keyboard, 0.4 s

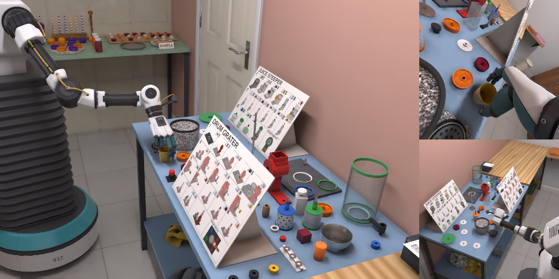R -142 773 1426, 0 100 0, 52 0 -86, 67, tips 15 6 125, 24 88 125, 6 87 125, -10 40 66, -21 39 60. Base. Camera 822, 2 45 89, 100 -4 0

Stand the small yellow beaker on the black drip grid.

> f1 x9 thumb 0 5 0 index 0 -6 0 middle 0 -6 0
